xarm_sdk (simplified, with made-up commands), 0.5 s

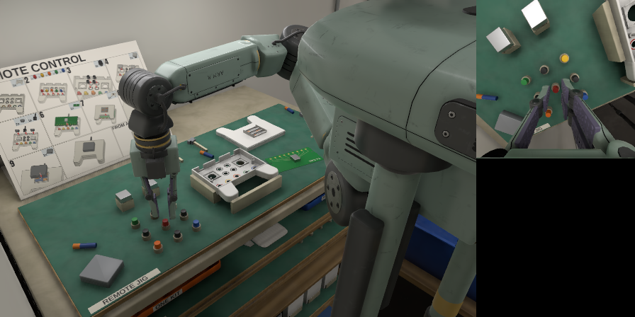R 506 247 63, 0 0 -100, -37 -93 0, 20. Base. Camera -83 432 551, 72 -44 -53, -53 -85 -1
arm.set_servo_cartesian([506.1, 247.1, 62.7, -179.9, 0.2, -21.4])
arm.set_gripper_position(143)
base.move(0.0, 0.0, 0.0)

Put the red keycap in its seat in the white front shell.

arm.set_servo_cartesian([505.2, 247.2, 50.4, -180.0, 0.1, -21.3])
base.move(0.1, 0.0, 0.0)
